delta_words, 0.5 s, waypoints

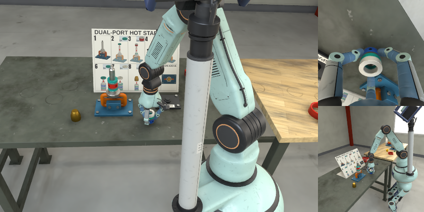R 5 825 886, 0 100 0, -96 0 -29, 35, tips 0 -26 146, 22 12 146, -22 13 146. Base. Camera 849, 4 65 76, 100 -6 0

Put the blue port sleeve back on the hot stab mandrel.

R left 7 up 74 away 3 close 16t500523489i473484483m528484482 B500500500
